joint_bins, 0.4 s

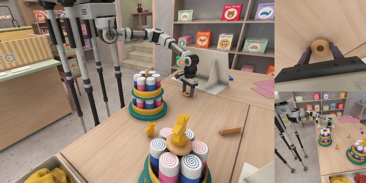R joints -67 84 107 92 97 73 93, 731 196 776, 0 0 -100, -87 49 0, 62. Torso joints 674. Base. Camera 1026 -643 1274, -58 66 -49, 77 63 -6

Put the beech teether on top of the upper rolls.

124 137 119 145 122 138 118 120 128 128 128 128
